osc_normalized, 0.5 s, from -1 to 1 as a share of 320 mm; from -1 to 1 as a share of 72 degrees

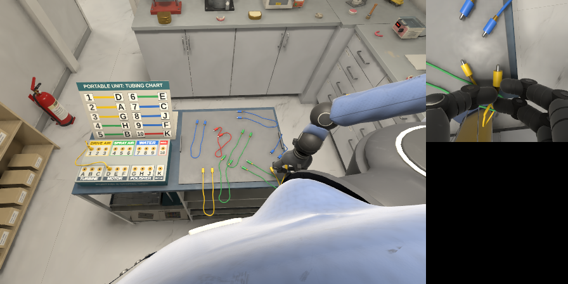R 300 -488 54, 0 0 -100, -57 -82 0, 0, tips 0 -11 159, 15 13 159, -15 5 160. Base. Head -25 58. Camera 115 -39 900, 47 -22 -85, -43 -90 0

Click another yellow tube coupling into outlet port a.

[0.040, -0.012, 0.395, 0.049, -0.041, -0.078, 1.00, 0.000, 0.008, -0.006, 0.000, -0.010, -0.004, 0.000, -0.008, -0.003, 0.000, 0.000, 0.000, 0.000, 0.000]
